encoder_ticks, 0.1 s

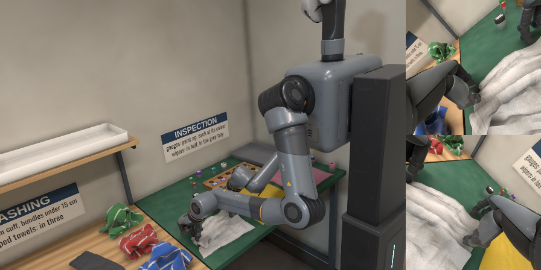R joints 43 -5 -97 65 5 -65 97, 404 217 21, -1 0 -100, 97 23 -1, 36, tips 16 11 123, 27 82 125, 6 44 75, -13 40 66. L joints -29 13 3 107 11 -43 8, 372 398 16, 0 -1 -100, -98 -22 0, 1, tips 17 -27 123, 23 -43 122, 6 -45 63, -14 -43 56. Torso joints 789. Base. Camera -469 825 770, 79 -51 -34, -57 -81 -13
2542,1989,940,2786,2108,1310,3156,36,16,11,123,27,82,125,6,44,75,-13,40,66,1717,2201,2079,3269,2178,1560,2136,1,17,-27,123,23,-43,122,6,-45,63,-14,-43,56,789,0,0,2048

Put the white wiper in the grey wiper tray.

2541,1986,939,2779,2107,1314,3156,36,17,10,123,26,82,125,6,44,75,-13,40,66,1719,2201,2079,3267,2178,1563,2136,0,18,-30,123,23,-40,120,6,-45,63,-13,-43,56,789,0,0,2048
